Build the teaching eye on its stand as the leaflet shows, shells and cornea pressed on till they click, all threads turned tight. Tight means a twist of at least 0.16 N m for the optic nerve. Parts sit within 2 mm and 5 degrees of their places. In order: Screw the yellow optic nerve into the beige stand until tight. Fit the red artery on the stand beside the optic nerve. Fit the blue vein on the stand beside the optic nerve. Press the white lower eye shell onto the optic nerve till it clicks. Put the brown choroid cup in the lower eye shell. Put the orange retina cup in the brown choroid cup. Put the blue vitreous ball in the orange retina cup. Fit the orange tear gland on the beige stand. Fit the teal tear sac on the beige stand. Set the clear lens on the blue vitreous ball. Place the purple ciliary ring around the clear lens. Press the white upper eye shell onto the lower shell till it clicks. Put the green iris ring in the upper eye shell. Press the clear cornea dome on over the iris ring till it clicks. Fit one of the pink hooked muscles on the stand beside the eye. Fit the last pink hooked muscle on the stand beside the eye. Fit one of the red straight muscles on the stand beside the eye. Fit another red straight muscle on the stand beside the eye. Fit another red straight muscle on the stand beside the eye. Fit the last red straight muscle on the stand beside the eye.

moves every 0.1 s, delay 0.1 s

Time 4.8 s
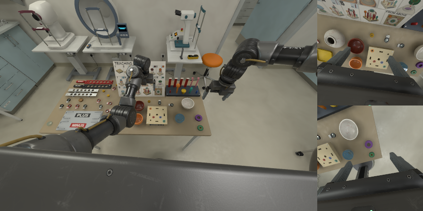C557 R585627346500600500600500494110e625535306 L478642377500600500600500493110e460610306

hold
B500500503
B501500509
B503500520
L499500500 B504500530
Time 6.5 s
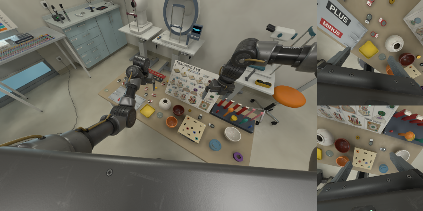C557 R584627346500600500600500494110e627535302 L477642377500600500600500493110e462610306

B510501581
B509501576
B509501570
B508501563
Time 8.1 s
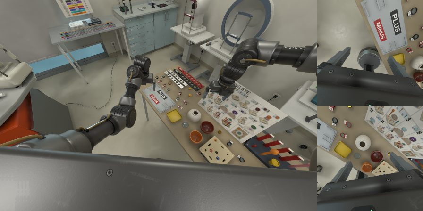C557 R585627346500600500600500493110e624535308 L478642377500600500600500493110e459610305

R502500499 B510500433
L502499499 B512499426
B513499421
B513499418
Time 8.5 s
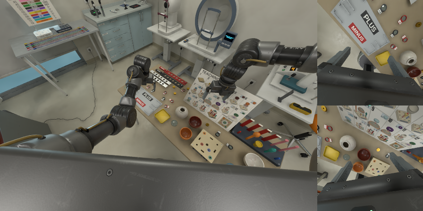C557 R586627345500600500600500493110e623535308 L479642377500600500600500493110e458610304

B513499416
R500500499 L500500500 B514499415
B514499417
B513499420
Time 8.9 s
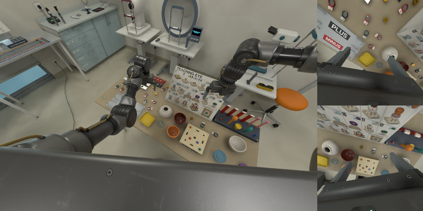C557 R586627345500600500600500493110e623535308 L479642377500600500600500493110e458609304

B512499425
B511499432
B510499441
R499499500 L498499499 B508500451
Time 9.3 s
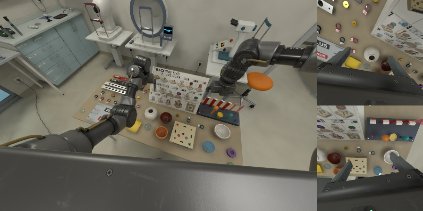C557 R585627345500600500600500493110e623535307 L479642377500600500600500493110e458609304

B506500461
R498499500 B504500472
R498499500 L498500499 B503500484
R497499501 L497500499
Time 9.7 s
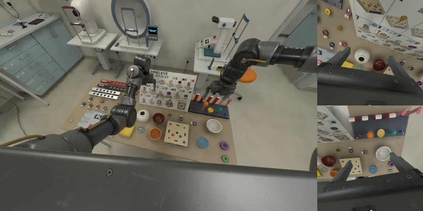C557 R585627345500600500600500494110e624535306 L478642377500600500600500493110e459609305

hold
hold
hold
hold
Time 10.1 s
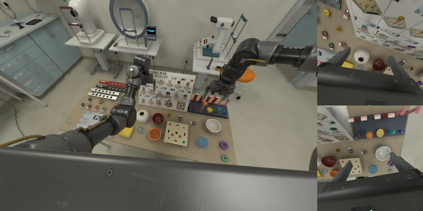C557 R585627346500600500600500494110e625535306 L478642377500600500600500493110e460610305

hold
R500502500 L500502500
R499508500e500508500 L500508500e500508500
R499516500e500517500 L499517500e500517500
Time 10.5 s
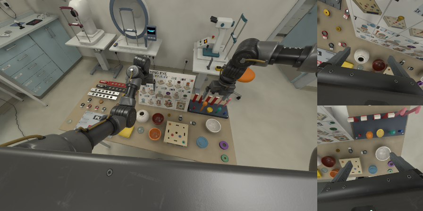C557 R585628346500600500600500493110e624535306 L478642377500600500600500493110e460610306

R500524500e500524500 L499524500e500524500
R501525500e500525500 L500525500e500525500
R501521500e500521500 L501521500e500522500
R500513500e500514500 L500513500e501515500
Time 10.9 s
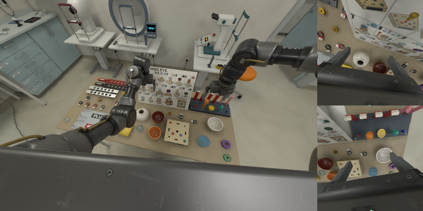C557 R585628346500600500600500494110e625535306 L478642377500600500600500493110e460609305

hold
hold
L500500499
hold
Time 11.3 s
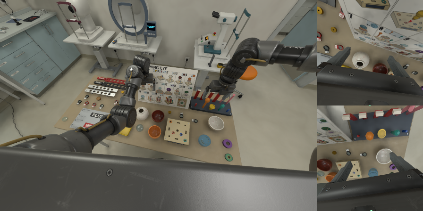C557 R585627346500600500600500494110e625535306 L478642377500600500600500493110e460610306

hold
L500500500
L500499501
L500497502501500501500
L501495504503499502500
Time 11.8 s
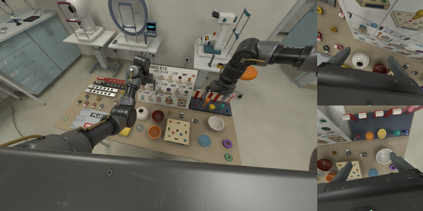C557 R585627346500600500600500494110e625535306 L478642377500600500600500493110e460610306

L502492507505498503500
L503489510507498504500
L503486512508498505500
L504485513510498506500
